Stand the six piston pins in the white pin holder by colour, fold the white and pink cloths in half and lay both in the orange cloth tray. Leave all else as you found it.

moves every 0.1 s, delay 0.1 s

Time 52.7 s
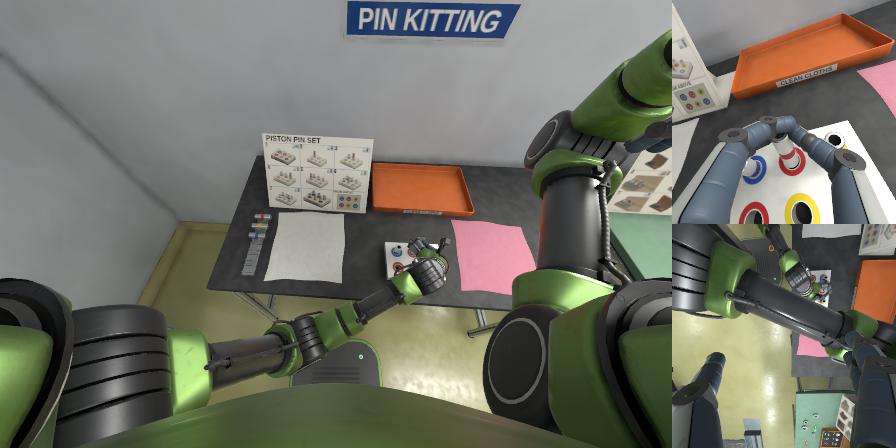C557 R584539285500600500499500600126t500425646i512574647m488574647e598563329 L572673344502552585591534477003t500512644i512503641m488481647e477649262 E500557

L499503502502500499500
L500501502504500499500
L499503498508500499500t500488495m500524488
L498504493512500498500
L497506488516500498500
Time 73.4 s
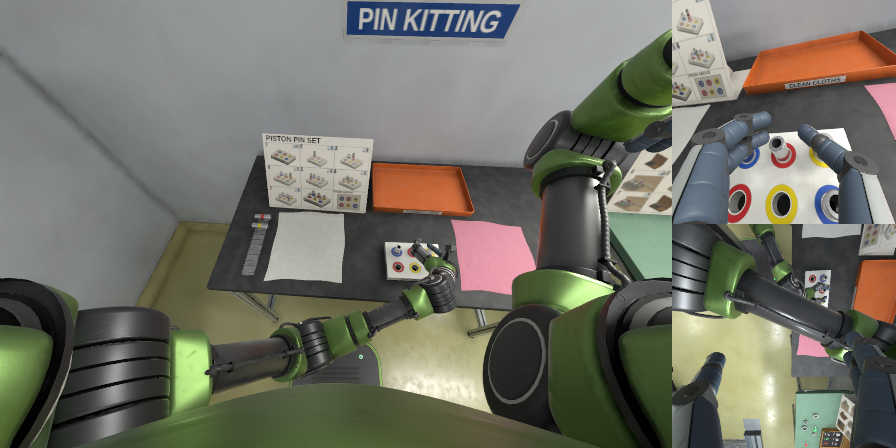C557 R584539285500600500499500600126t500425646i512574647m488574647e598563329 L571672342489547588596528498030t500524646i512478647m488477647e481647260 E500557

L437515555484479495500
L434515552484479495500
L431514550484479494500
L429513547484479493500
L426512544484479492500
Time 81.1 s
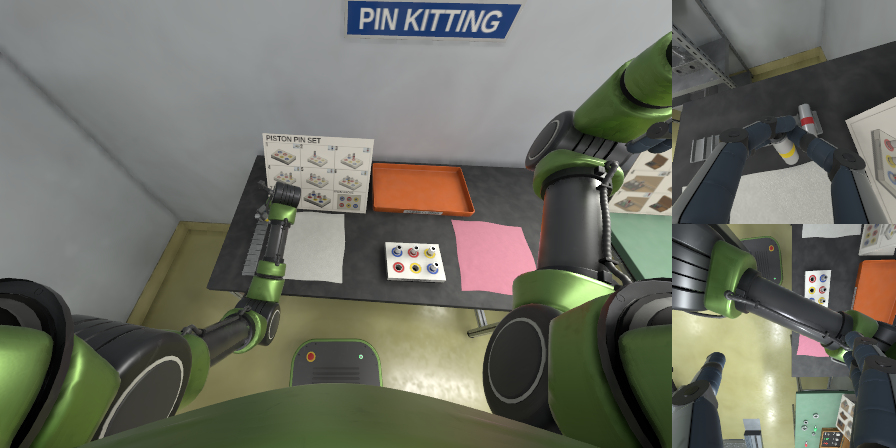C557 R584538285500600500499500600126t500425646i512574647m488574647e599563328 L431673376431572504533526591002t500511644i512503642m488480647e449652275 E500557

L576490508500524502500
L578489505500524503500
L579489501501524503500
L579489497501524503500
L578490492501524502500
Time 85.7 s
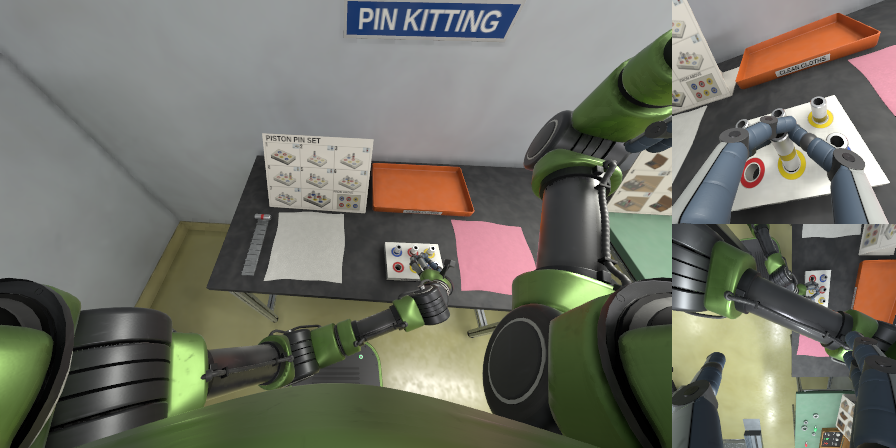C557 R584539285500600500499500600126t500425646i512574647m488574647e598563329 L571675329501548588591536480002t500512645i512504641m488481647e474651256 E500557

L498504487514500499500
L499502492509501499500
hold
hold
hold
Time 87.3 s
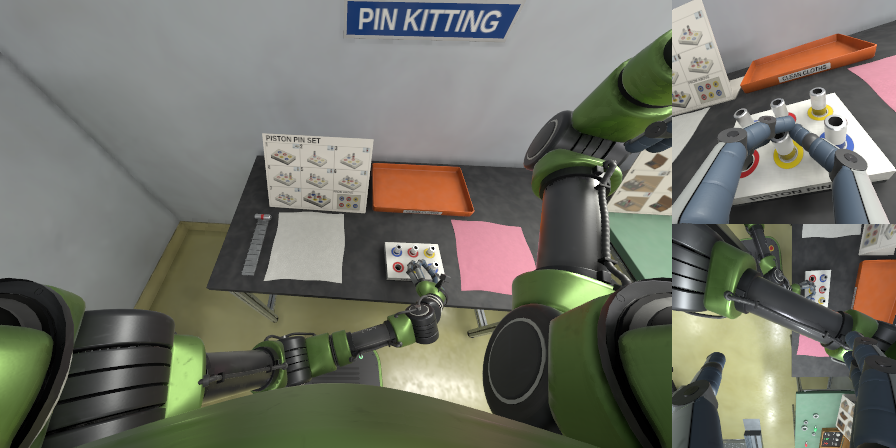C557 R584539285500600500499500600126t500425646i512574647m488574647e598563329 L570680326502533594593535486007t500514645i512502641m488479647e470652253 E500557

Li500480504m500494500
Li500483503m500499500
Li500490502m500503500
L499498499t500501500m500505500
L499492499i500497501
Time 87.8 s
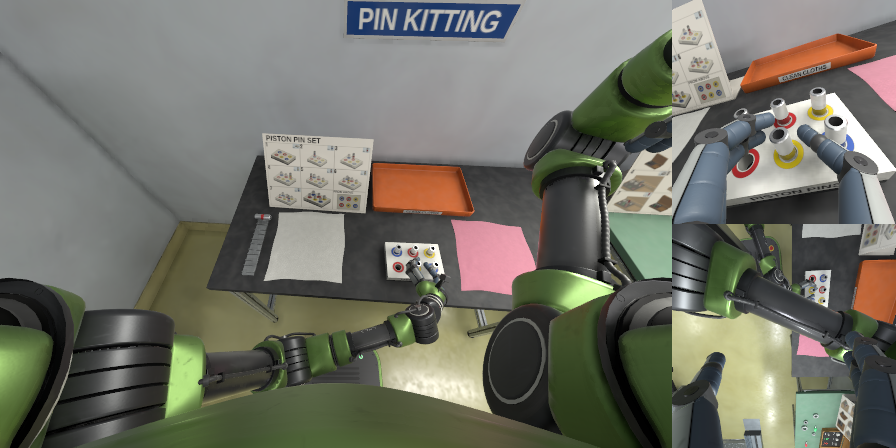C557 R584539285500600500499500600126t500425646i512574647m488574647e598563329 L570680326502533594593535486029t500523645i512480646m488473647e470652253 E500557

L498484500499500500500
L492471506497497499500
L483463515495494499500i500499500
L467467529491487497500
L451479541486482496500
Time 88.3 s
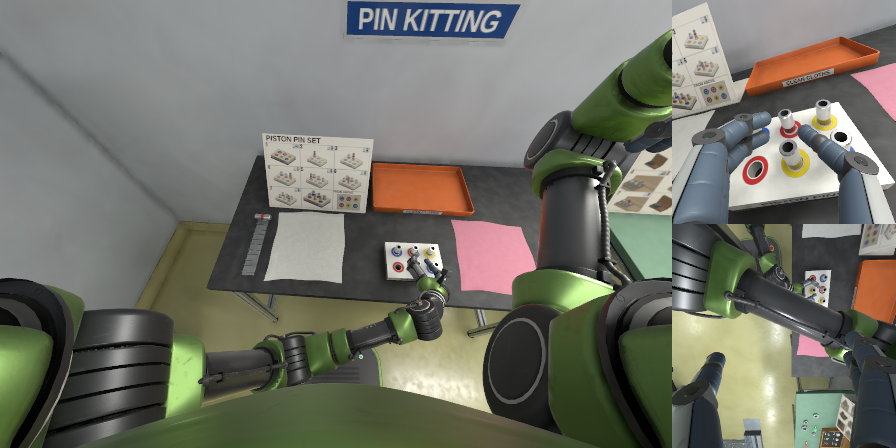C557 R584539285500600500499500600126t500425646i512574647m488574647e598563329 L569672328500536593593534487029t500524645i512478647m488477647e469652253 E500557

L439489547483477495500
L431495548481476494500
L426496544480475493500
L423496539479474492500
L420494533479474492500
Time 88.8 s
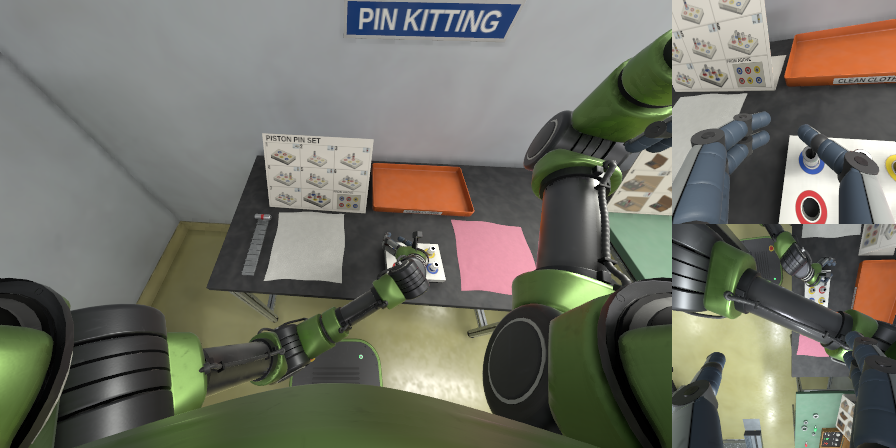C557 R584539285500600500499500600126t500425646i512574647m488574647e598563329 L545667345478557579596527508030t500524645i512477647m488477647e467653259 E500557

L418493529478475491500
L417493525478475490500
L416494524478475488500
L416498525479476488500
L416502528479477487500
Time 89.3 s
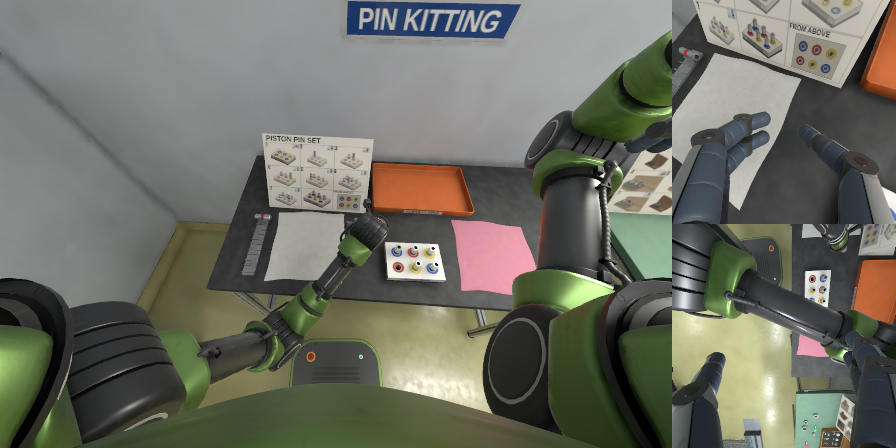C557 R584539285500600500499500600126t500425646i512574647m488574647e598563329 L515666356465579551593521531030t500524645i512477647m488477647e462652266 E500557

L418508531480478486500
L420513535482478485500
L422518537484479485500
L423521539486480484500
L422522538488480483500
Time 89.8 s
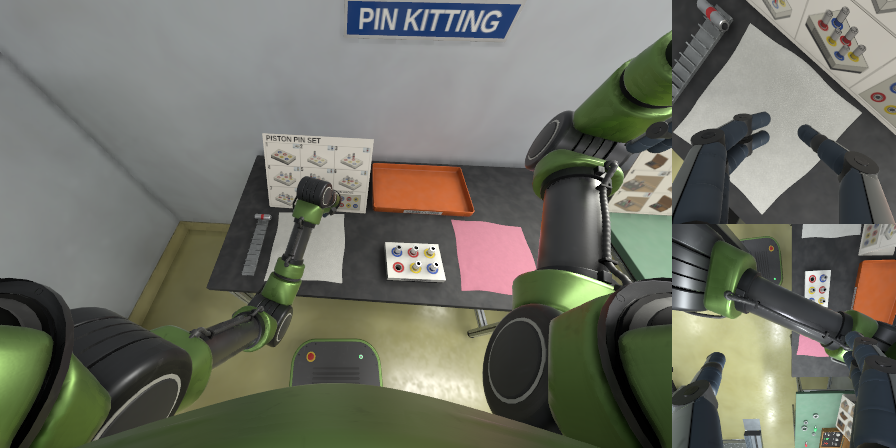C557 R584539285500600500499500600126t500425646i512574647m488574647e599563329 L480670369473595513581515556030t500524645i512477647m488477647e454650277 E500557

L420522535489480482500
L417520530490479482500
L415517525492479481500
L413514519494478481500
L413511513495478480500
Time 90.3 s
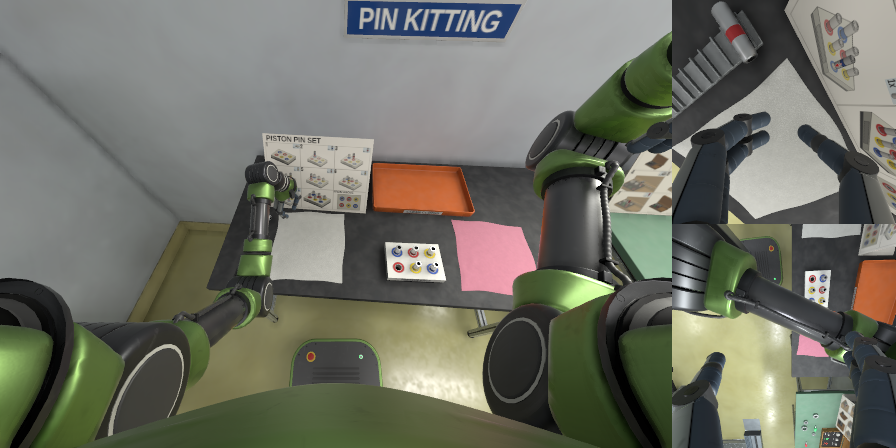C557 R584539285500600500499500600126t500425646i512574647m488574647e599563328 L449679382497600492565507575030t500524645i512477647m488477647e442645290 E500557

L419508508496480482500
L429505504497482484500
L446503501499486488500
L462501499500490492500
L479500499
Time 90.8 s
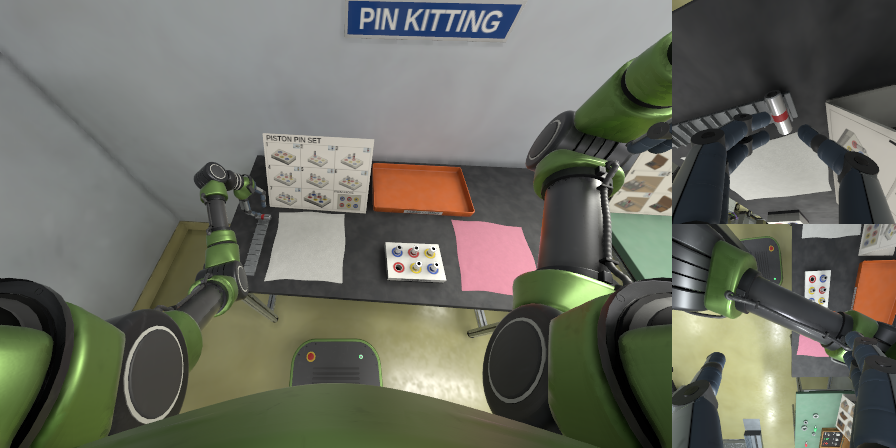C557 R584538285500600500499500600126t500425646i512574647m488574647e599563328 L419683386525596489544499590030t500524645i512477647m488477647e426640295 E500557

hold
L497499499
L499499499500500500500
hold
hold
L500509498
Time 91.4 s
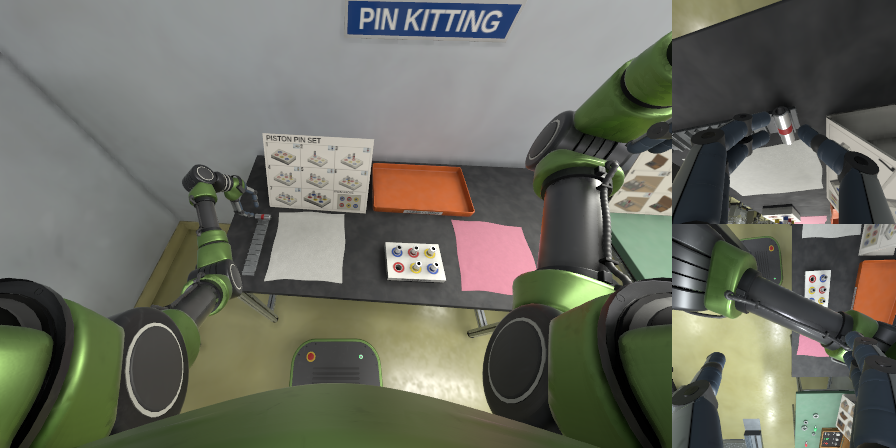C557 R584538285500600500499500600126t500425646i512574647m488574647e599563328 L413683386528595491539497592030t500524645i512477647m488477647e423640295 E500557

L501518497
L501524497
L500523498
L500518499
L500513499500500500500
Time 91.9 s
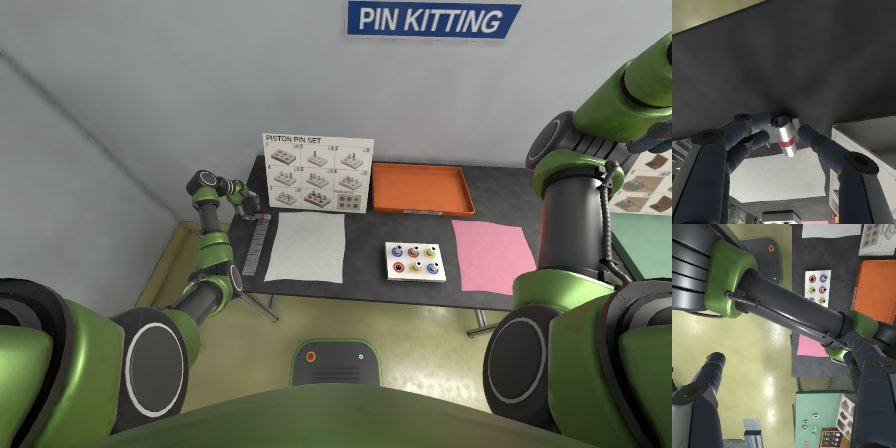C557 R584538285500600500499500600126t500425646i512574647m488574647e599563328 L414689386528595491539497592030t500524645i512477647m488477647e423640294 E500557

L500508499
Lt500497500i500504500m500505500
Lt500496500i500505500
Lt500496500m500506500
Lt500496500i500505500m500501500
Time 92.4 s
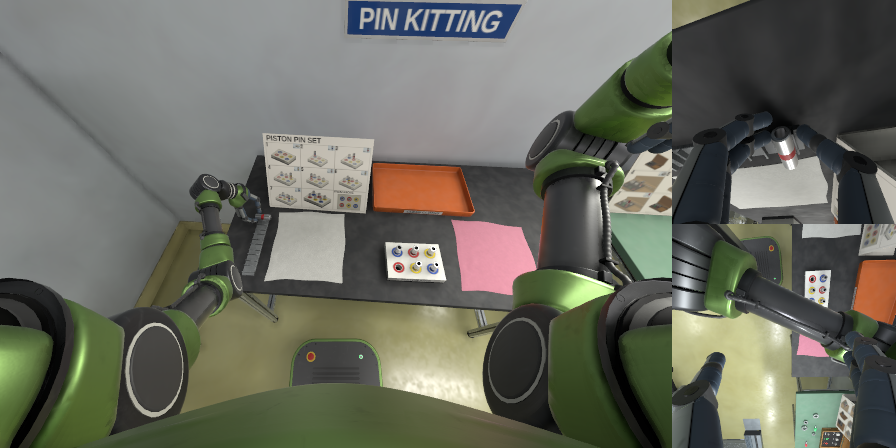C557 R584538285500600500499500600126t500425646i512574647m488574647e599563328 L414693386529595491539497592027t500522645i512479647m488479647e423640294 E500557

Lt500496500i500505500
L500499499t500496500i500505500
Lt500501500i500505500
Li500505500
Li500505500
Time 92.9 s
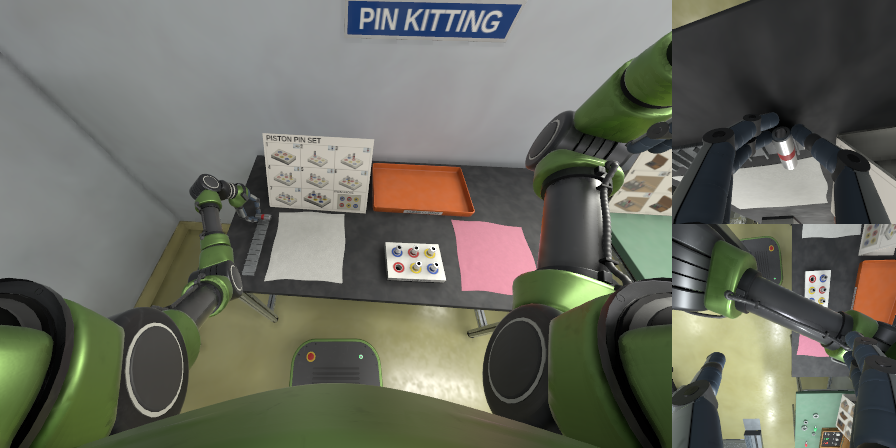C557 R584538285500600500499500600126t500425646i512574647m488574647e599563328 L414693386528595491539497592017t500517645i512486647m488481647e423640294 E500557

Li500505500
Li500505500
Li500505500
Lt500492498i500505498m500507498
Lt500497500i500502500m500504500
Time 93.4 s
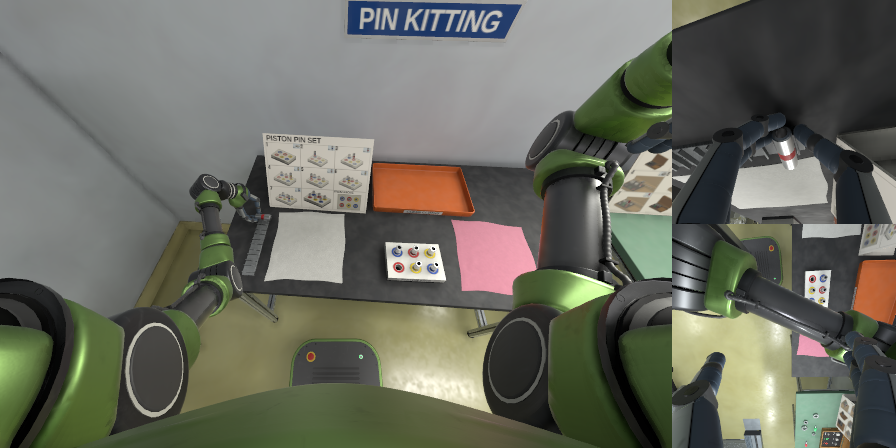C557 R584538285500600500499500600126t500425646i512574647m488574647e599563328 L414693386528595491539497592016t500519645i512493647m488481647e423640294 E500557

Lt500496500m500501500
Lt500496499i500503499m500505498
Lt500488494i500510495m500512495
Lt500482491i500515492m500518493
L500498499
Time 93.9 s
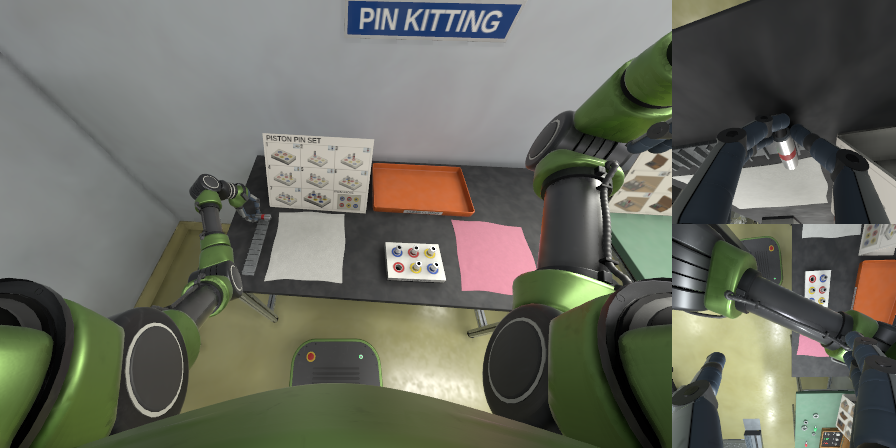C557 R584538285500600500499500600126t500425646i512574647m488574647e599563328 L414693386528595491539497592009t500515645i512497646m488482647e423640294 E500557

L501494499501500505500m500519492
L503490499501500512500t500486494i500506497m500520492
L506487498502500521500
L509484498502500528500
L512483498503500533500
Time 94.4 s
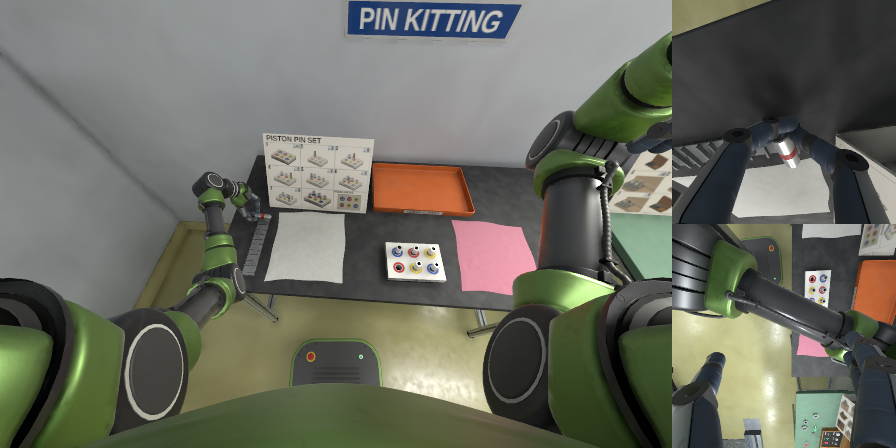C557 R584538285500600500499500600126t500425646i512574647m488574647e599563328 L414691386518598491540501592002t500512643i512505642m488482647e426642293 E500557

L513482498503500535500
L514483498504500536500
L516482498504500537500
L516479498504501536500
L517476497503501535500
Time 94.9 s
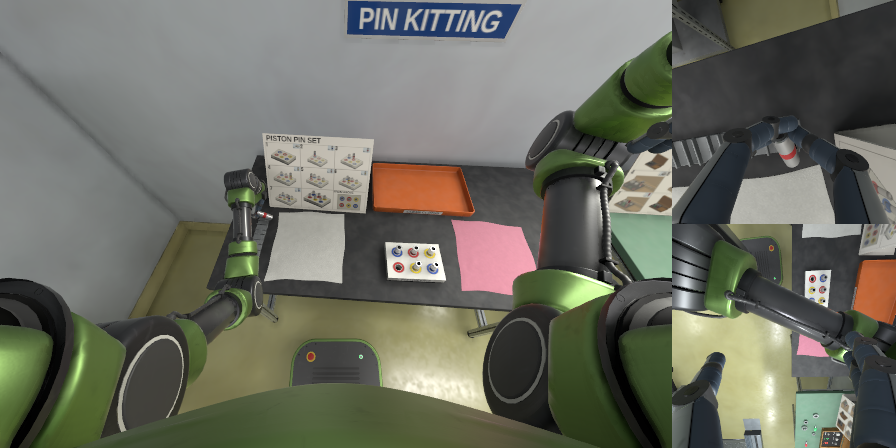C557 R584538285500600500499500600126t500425646i512574647m488574647e599563328 L418685385471596495536515592002t500512643i512505642m488482647e438646287 E500557

L515474497503500532500
L514474498503500528500
L509480498502500519500
hold
hold
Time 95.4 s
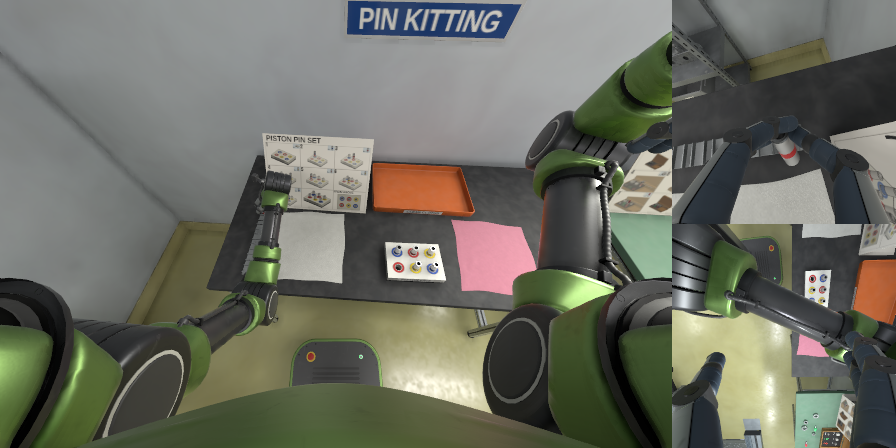C557 R584539285500600500499500600126t500425646i512574647m488574647e599563328 L423675385435576499528525593002t500512643i512505642m488482647e447648285 E500557

Lm500521491
hold
hold
L506499500500502500500
L514498501500505501500
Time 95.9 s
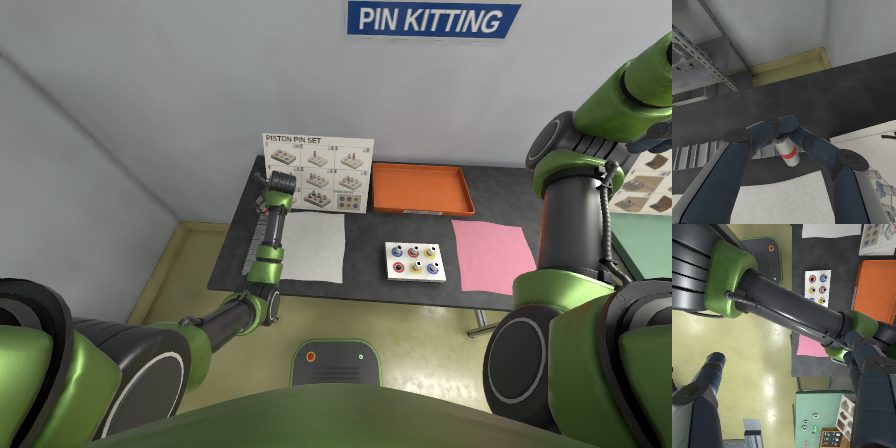C557 R584538285500600500499500600126t500425646i512574647m488574647e599563328 L424674385432573499527526593002t500513643i512506642m488482647e448648285 E500557

L529498501500509501500
L543498501500514502500
L558498501501518502500
L568498499501522503500
L574498496501524503500
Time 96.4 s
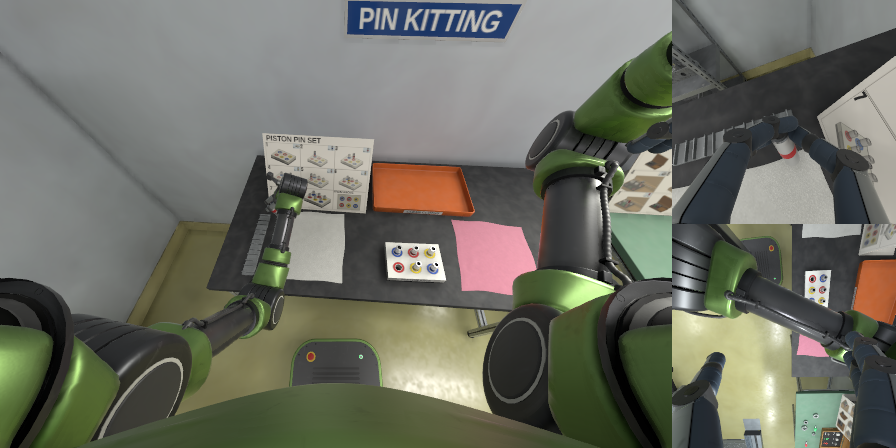C557 R584538285500600500499500600126t500425646i512574647m488574647e599563328 L433674386431572506536527589002t500513643i512506642m488482647e451648283 E500557

L576498492501525503500t500487495
L576497489501525503500
L576498486501524503500
L575498482501524503500
L574497480502524503500
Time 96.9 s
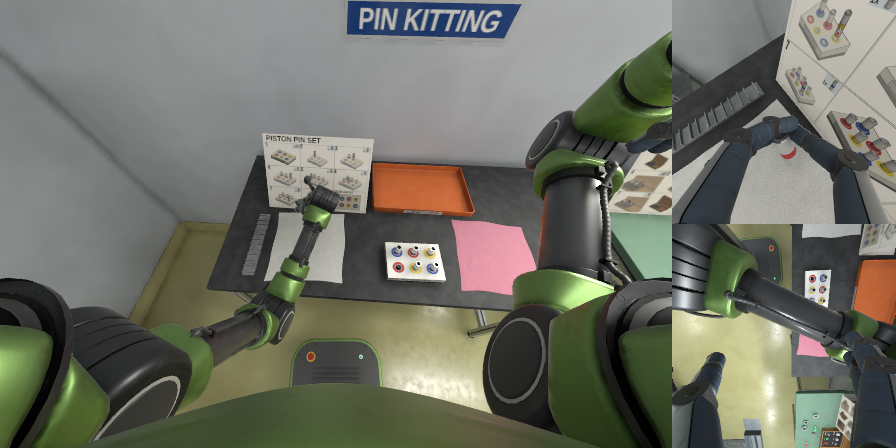C557 R584539285500600500499500600126t500425646i512574647m488574647e599563329 L466673384434568532564528571002t500513644i512506642m488482647e457650277 E500557

L573496476502525503500
L572496473502525502500
L570496469502524502500
L569496466502524502500
L568496463503524502500
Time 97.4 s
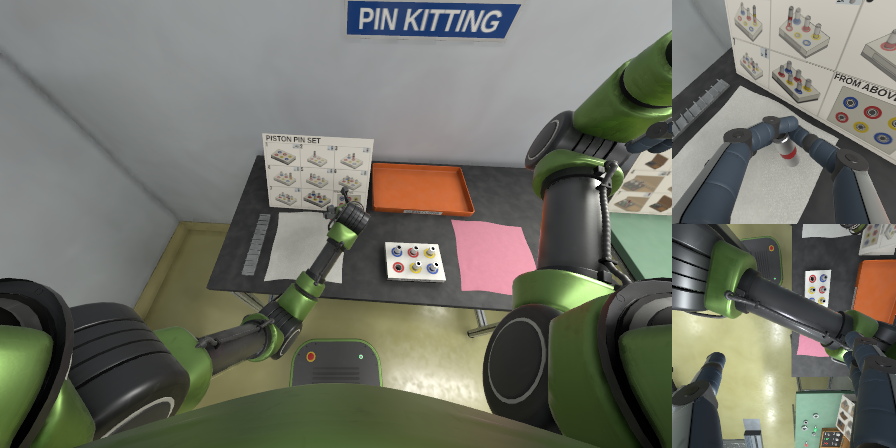C557 R584539285500600500499500600126t500425646i512574647m488574647e598563329 L497672376446564555583530546002t500513644i512506642m488482647e461652270 E500557

L566496460503524502500
L564496457503524502500
L562495454503523502500
L560494451504523502500
L557495449504523502500
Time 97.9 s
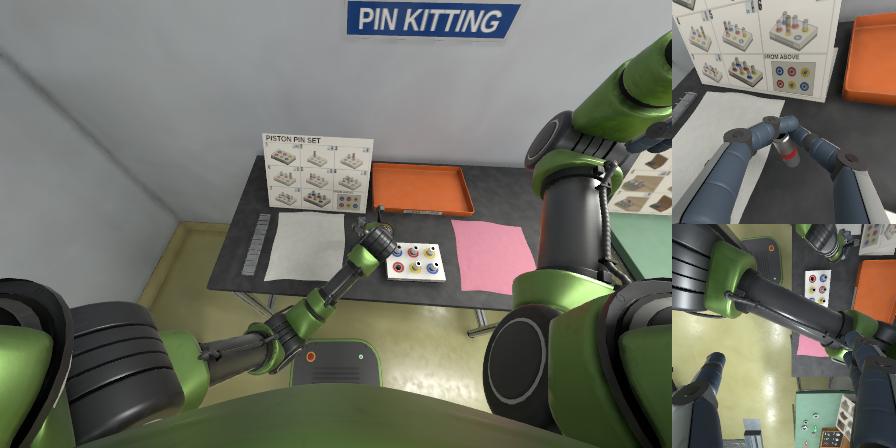C557 R584539285500600500499500600126t500425646i512574647m488574647e598563329 L524670361465560572593532518002t500513644i512506642m488482647e463653263 E500557

L555494446504524502500
L552494445504523501500
L546494446504522501500m500522491
L539495451503519500500
L529496461503515500500
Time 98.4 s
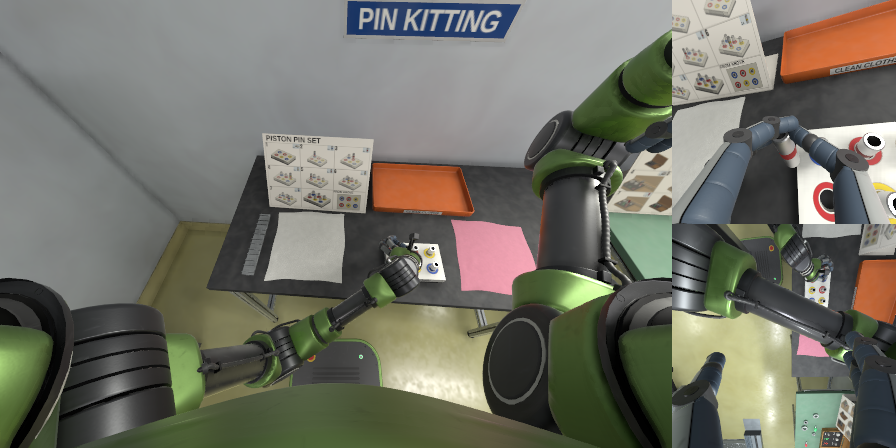C557 R584539285500600500499500600126t500425646i512574647m488574647e598563329 L547668340489555583593534490002t500513644i512506642m488482647e463654256 E500557

L520497472502510500500
L510498484501506500500
hold
hold
L500499498
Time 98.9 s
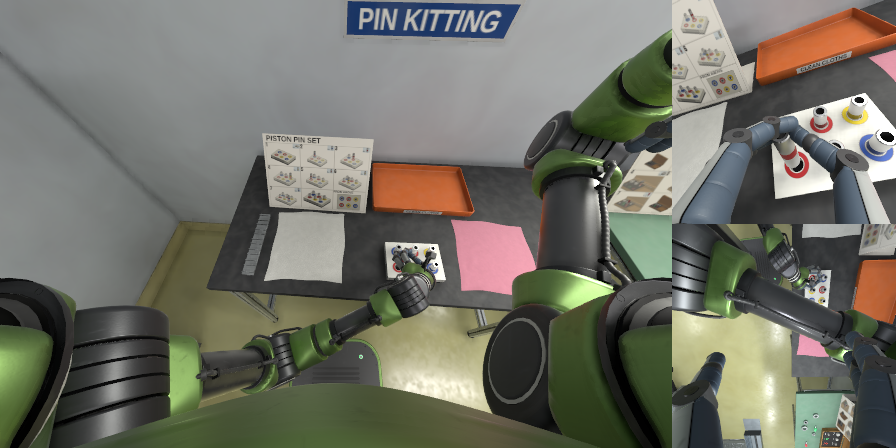C557 R584539285500600500499500600126t500425646i512574647m488574647e598563329 L556667330501553585591535478002t500513644i512506642m488483647e463654254 E500557

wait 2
L499499499
hold
L498503499
L498506499501500499500
L497510499
L498512499
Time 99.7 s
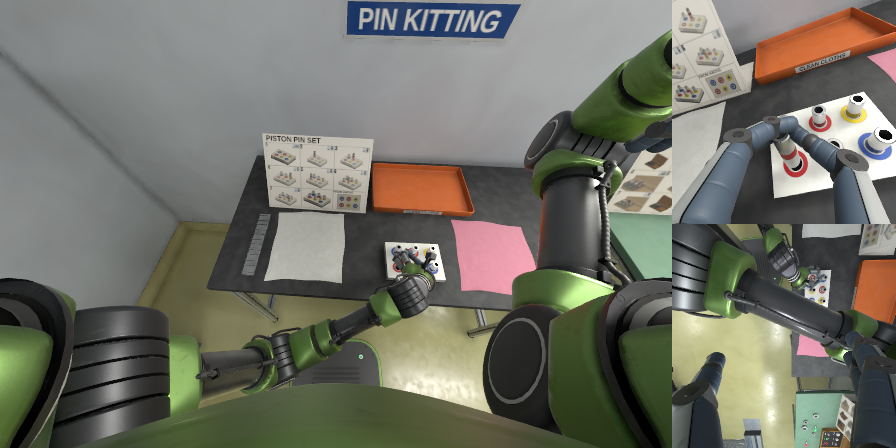C557 R584539285500600500499500600126t500425646i512574647m488574647e598563329 L556668330501553585591535477002t500513644i512506642m488483647e462654253 E500557

L499512499
L499510499
L499507500
L499505501
L499503502502500500500
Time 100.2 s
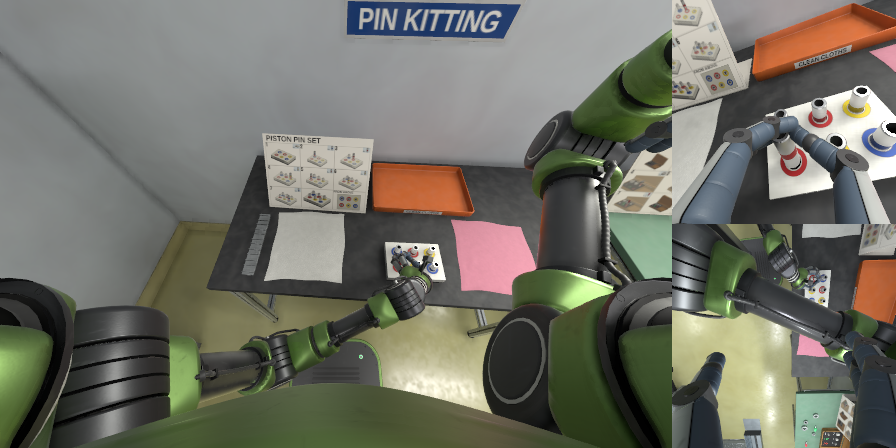C557 R584539285500600500499500600126t500425646i512574647m488574647e598563329 L556672330501552585591534478002t500513644i512506642m488483647e461655253 E500557

L500502502504500500500
L499503498508500499500
L498504493512500499500
L497506488516500498500
L497506485518501498500
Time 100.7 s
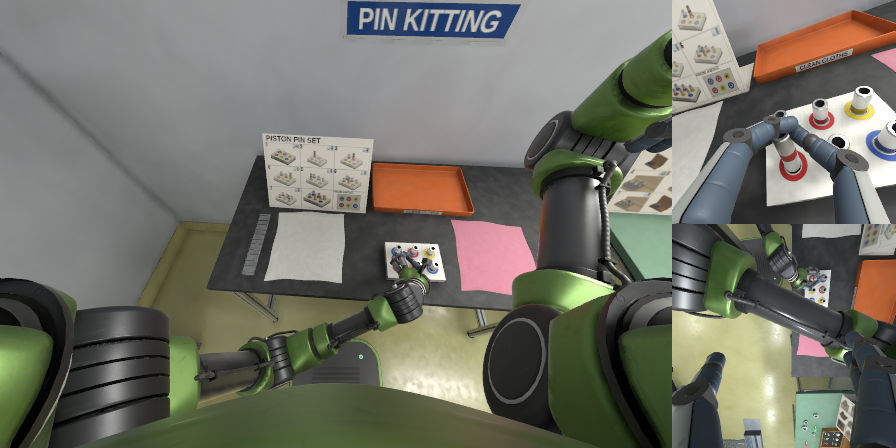C557 R584539285500600500499500600126t500425646i512574647m488574647e598563329 L556674330501546589591535480002t500513644i512506642m488483647e459655252 E500557

L498504488514501498500
hold
L499500496504500499500m500522490
L499500498
hold
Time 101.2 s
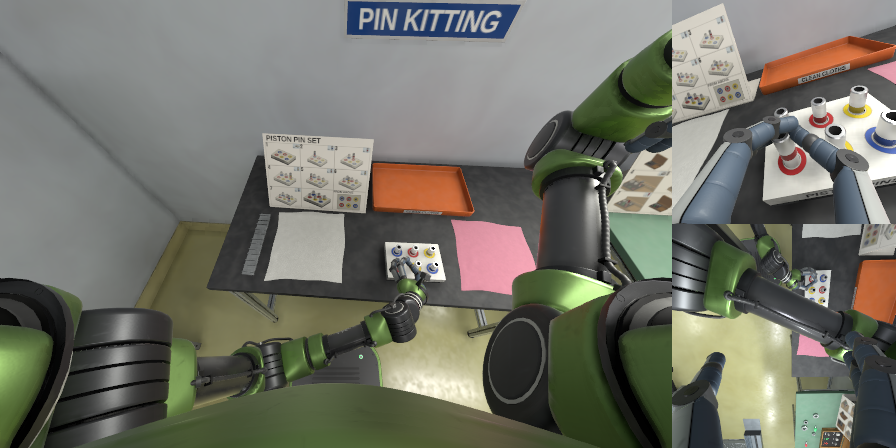C557 R584539285500600500499500600126t500425646i512574647m488574647e598563329 L556676327503530595592536486002t500513644i512506642m488483646e456656250 E500557

hold
hold
L498502499500500499500
L498506499499500498500
L498509499
L499508499t500490497i500504498m500517493
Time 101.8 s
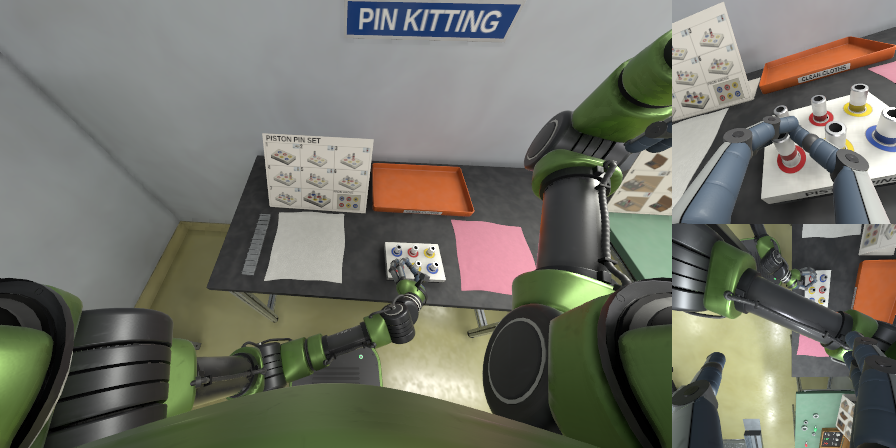C557 R584539285500600500499500600126t500425646i512574647m488574647e598563329 L555677327503530595593535486002t500513644i512506642m488483646e455656249 E500557

L499506499t500497499i500501499m500506498
Lt500501500i500499500m500499500
Lt500502499i500498500m500498500
Lt500502499i500496500m500497500
Lt500503500i500495500m500496500
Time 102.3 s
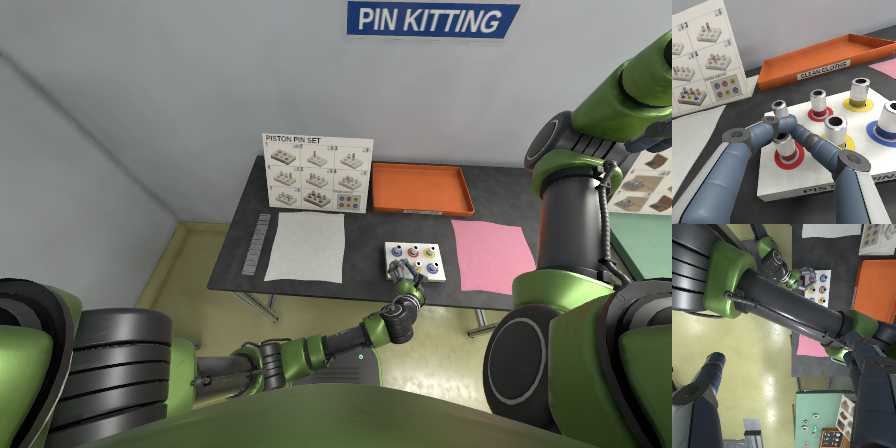C557 R584539285500600500499500600126t500425646i512574647m488574647e598563329 L555679327503531595593535486007t500516644i512505642m488481647e455656249 E500557

Lt500509501i500480503m500492500
L499499499t500507501i500478504
Lt500504501i500480504m500498500
Lt500501501m500503500
R498499498t500504500i500496500m500496500 L499498499i500494501
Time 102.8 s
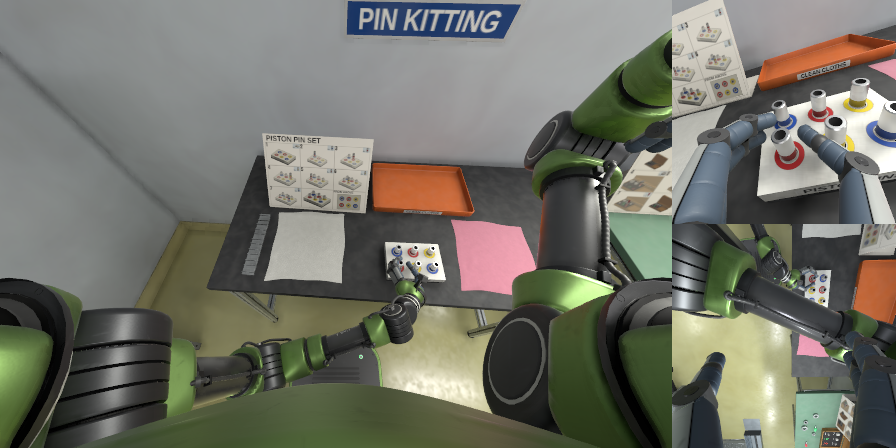C557 R584539285500600500499500600126t500425646i512574647m488574647e598563329 L555679327503531595593535486029t500523645i512482646m488474647e455656249 E500557

R496500496496499502500t500512500i500488500m500488500 L499492499
R493502493491497506500 L498485500501500501500i500498500
R487502487480495513500t500511499i500490499m500490499 L496473508505502506500
R481501483471493520500t500511499i500490499m500490499 L492463518510504513500
R477496481462492526500t500511500i500489500m500489500 L488458530517508523500
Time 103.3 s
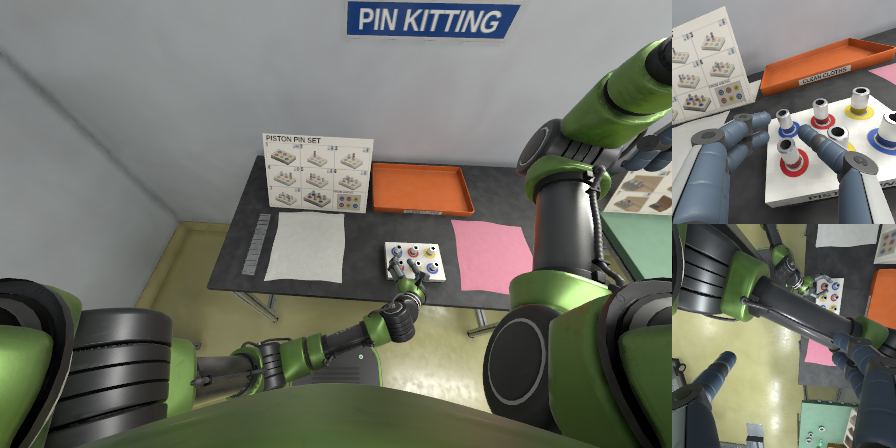C557 R582539283494599491497509600106t500438646i512561647m488561647e597566330 L555675327503530595592536486030t500524645i512477646m488477647e455656249 E500557

R475489483457492530500t500503500i500497500m500497500 L485457539523511532500t500504500i500496500m500496500
R476481489455494532500t500512501i500490501m500490501 L484459543526513539500t500513500i500488500m500488500
R477474496454495532500t500502500i500498500m500498500 L485462543527515542500t500520500i500480500m500480500
R480468505453498532500t500512500i500491500m500491500 L487466539525516544500t500521500i500479500m500479500
R482465515452500532500t500499500i500499500m500499500 L488471536524517545500
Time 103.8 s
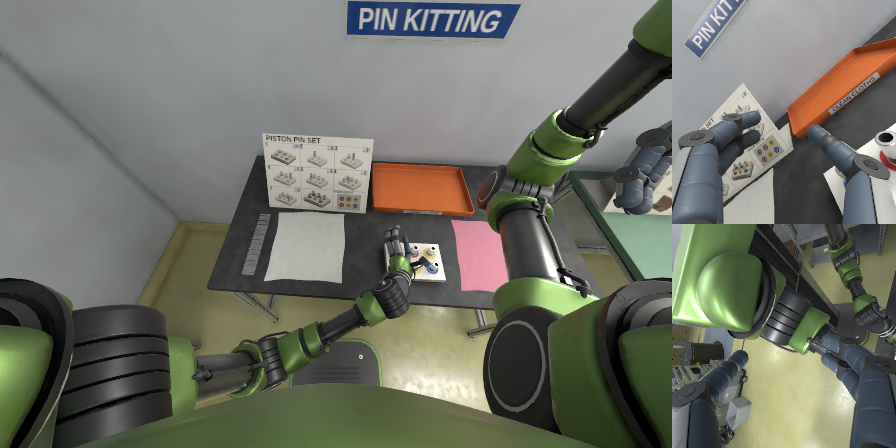C557 R572533276461564434471560575080t500451646i512549647m488549647e590591328 L549657344513501599561579492059t500539646i512463647m488463647e455656251 E500557

R486464528452503532500 L489476532521518545500
R488465539452505531500i500502500m500502500 L490482529519519545500
R490469552451507529500 L489487526517520546500
R492475563450509526500 L488493523516522546500
R493485574450511524500 L485499520514523546500
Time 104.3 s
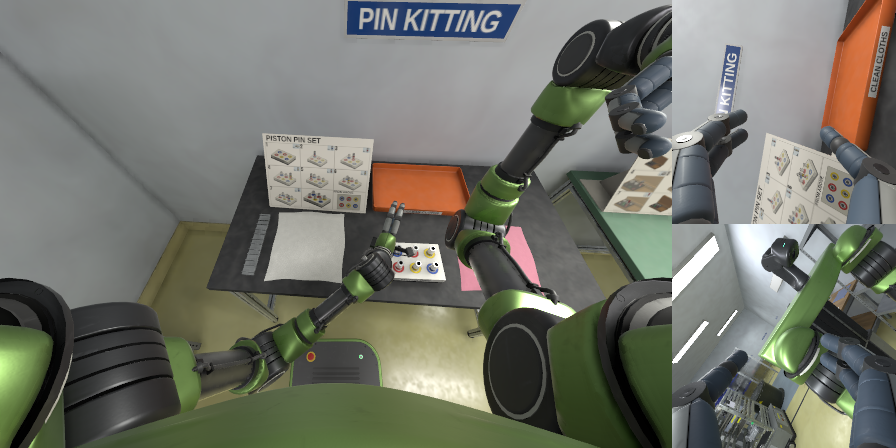C557 R567517290445489417442576529080t500451646i512548647m488548647e580616319 L546648356542491590503600509079t500549646i512453647m488453647e455656254 E500557

R494494581450512521500 L483504517512523546500
R494506585451513518500 L479509513511524546500
R493516585453513514500 L475512510509524546500
R493528583455513511500 L470516507507525545500
R492536580457513508500 L465518504506526545500
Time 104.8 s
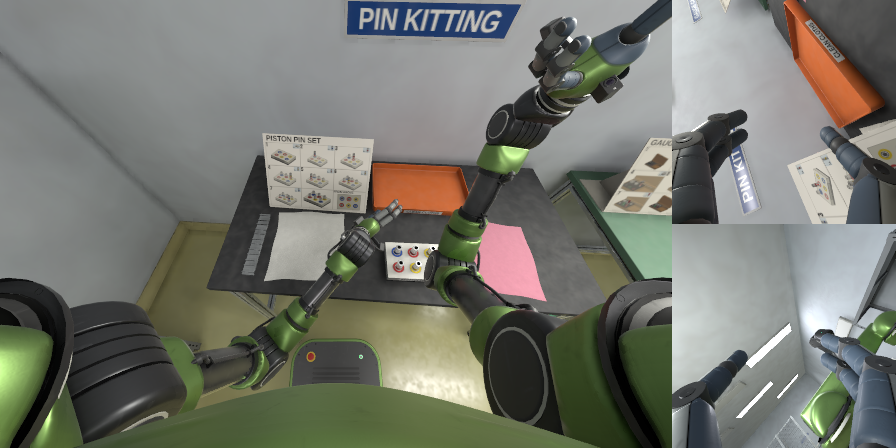C557 R565516324445429457424564490080t500451646i512548647m488548647e570637302 L539651363568514572450580532080t500549646i512452647m488452647e454655256 E500557

R491545575459512505500 L459521501504528544500
R490552571461511503500 L454522499503528544500
R489559565462510501500 L448522496501529544500
R488564560463510500500 L443521494500530544500
R487569553464509498500 L437519491499531543500
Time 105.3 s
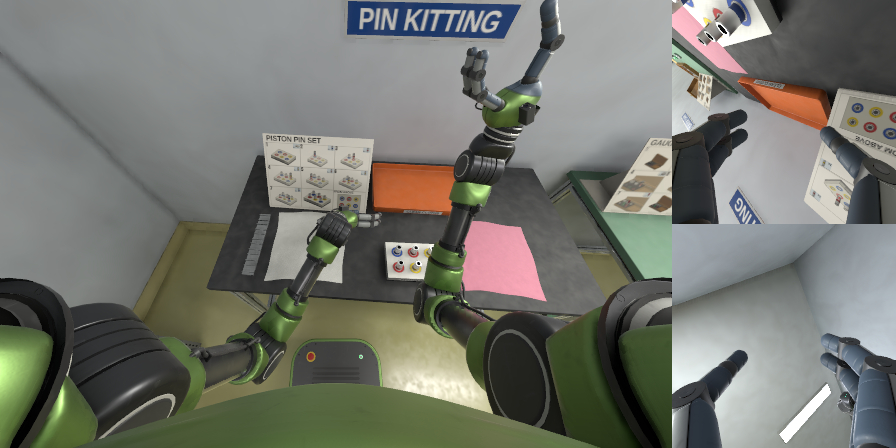C557 R561535355447416510417548471080t500451646i512548647m488548647e563648284 L522661363570555545430540560080t500549646i512452647m488452647e452655259 E500557

R486573548466508497500 L432516490498532542500
R484576543466507495500 L427513488497533541500
R482578539467507494500 L424510488496533541500
R479580534467506492500 L421506487495534540500
R478578530468506490500 L423503488495533537500
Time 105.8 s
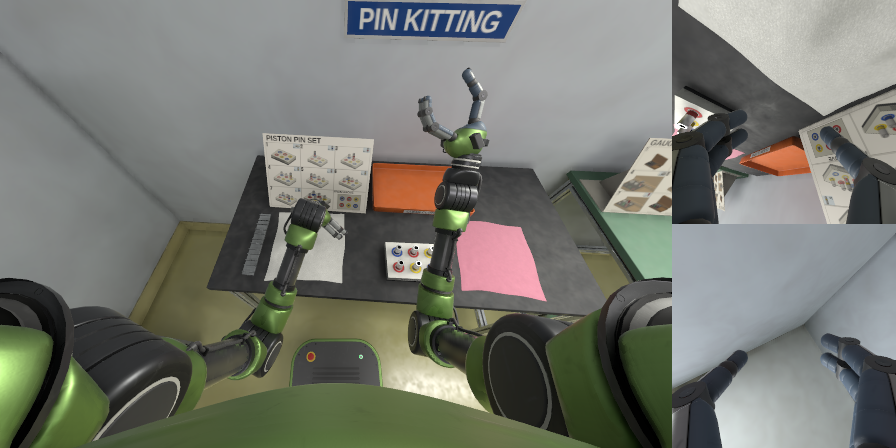C557 R555565376447434553416536460080t500451646i512548647m488548647e558654268 L494668358541590517451506587080t500549646i512452647m488452647e450655261 E500557

R480563522474504491500 L438500490496526529500
R484546514481503492500 L457499493497518520500
R487533508486501493500 L472498496498512513500
R489528506489501494500 L480498497498508510500
R489526506490500494500 L482498497498507508500
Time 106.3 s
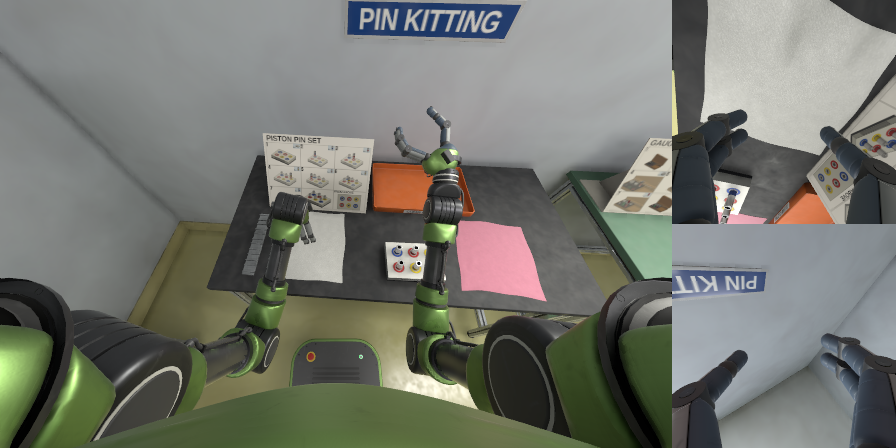C557 R549587384444458572417532454080t500451646i512548647m488548647e556656259 L473669355514599504477499597080t500549646i512452647m488452647e449655262 E500557

R489526506490500494500 L483498497498507508500
R484537507485500491500 L483498497498507507500
R477554508478500486500 L483498497499507507500
R470569507473500481500 L486498497499506506500
R466576504470499476500 L491498498
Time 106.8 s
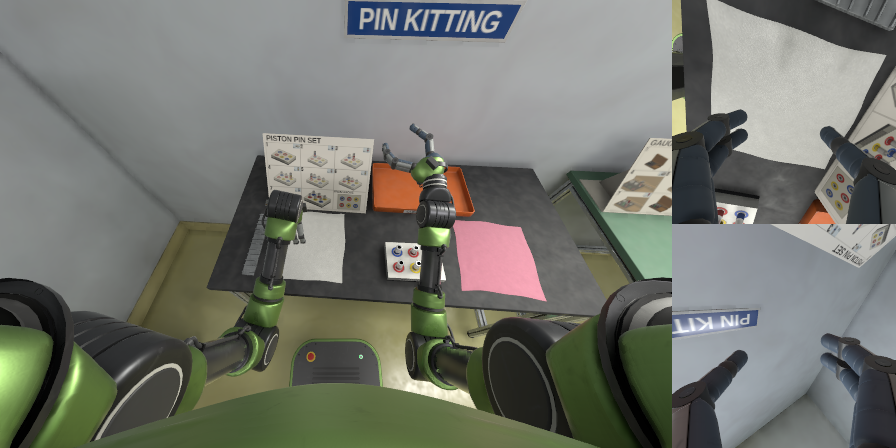C557 R542605388441483579421532447080t500451646i512548647m488548647e555656257 L465668354502600501488500599080t500549646i512452647m488452647e448655263 E500557

R464579499469497473500
R463580493468495469500
R464578485467492465500
R465576478467490462500
R469570469467487459500
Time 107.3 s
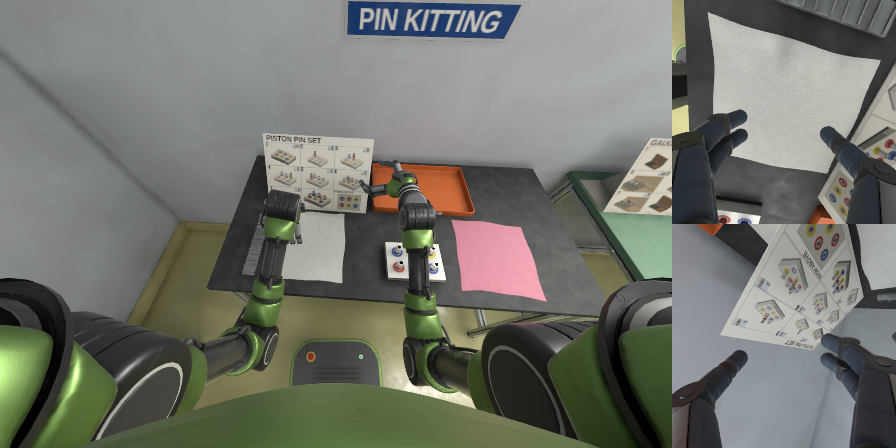C557 R528638386442541570438534429080t500451646i512548647m488548647e554656255 L464668354500600500490500600080t500549646i512452647m488452647e448655263 E500557

R473563461467484457500
R479553454467481457500
R485544447467479457500
R491533446469479461500
R495522447472480465500
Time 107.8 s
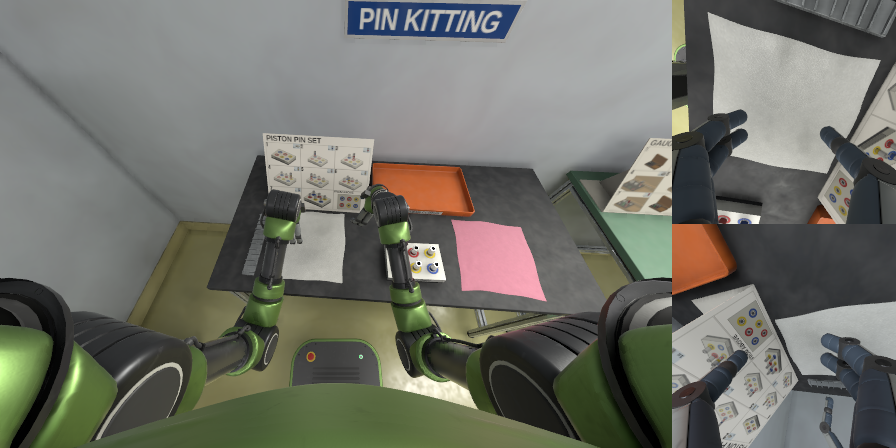C557 R519663369471591529476523406080t500451646i512548647m488548647e551655261 L464668354500600500490500600080t500549646i512452647m488452647e448655263 E500557

R498512457478484473500
R499506468484488481500
R500502480490493489500
R500500489494496495500
hold
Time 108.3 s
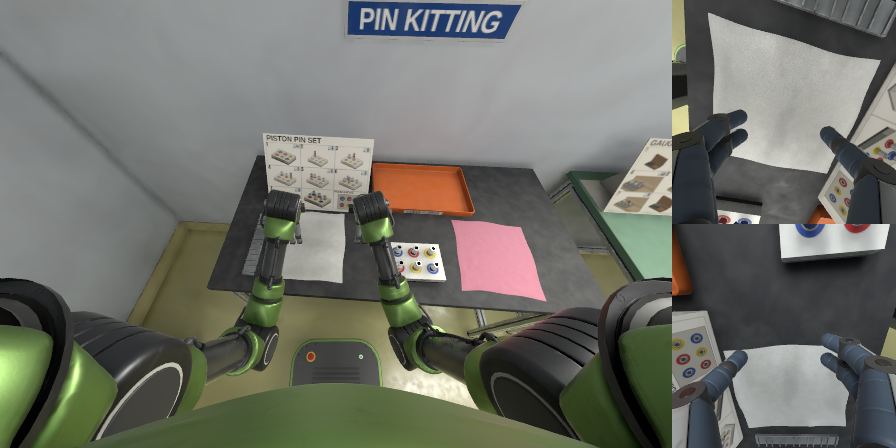C557 R519668354499600502498502400080t500451646i512548647m488548647e547654265 L464668354500600500490500600080t500549646i512452647m488452647e448655263 E500557

R500500498
hold
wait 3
R500499498 L501500499
hold
hold
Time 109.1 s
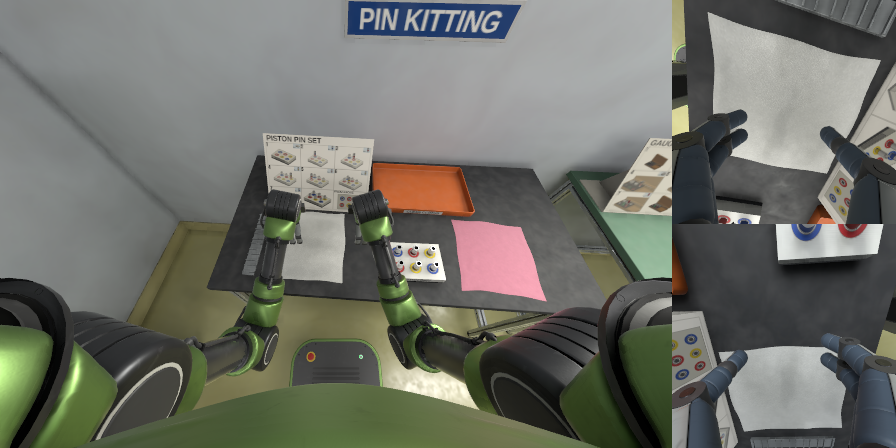C557 R519668353500600500500500400080t500451646i512548647m488548647e546654265 L464668354500600500490500600080t500549646i512452647m488452647e448655263 E500557

hold
hold
B501506498
B502519493
B503534488
B505545484
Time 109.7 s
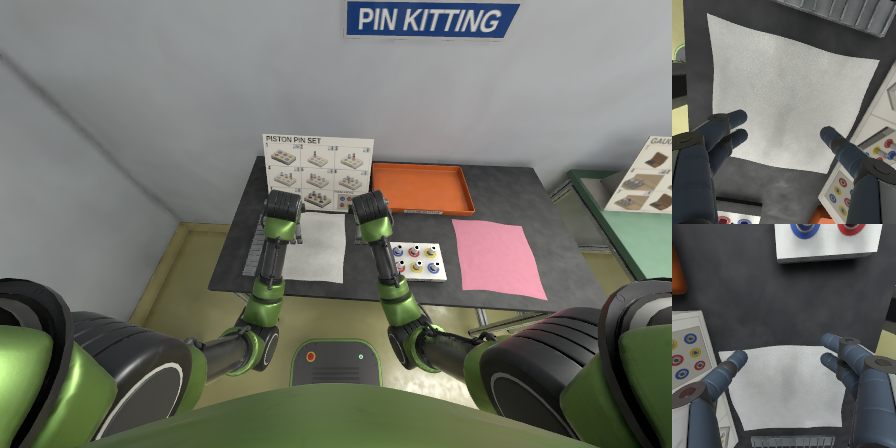C557 R518668353499600500500500400080t500451646i512548647m488548647e543654265 L463668354499600500490500600080t500549646i512452647m488452647e445655264 E500557

B505549483
L497500499 B505546484
B504535488
B502519493
hold
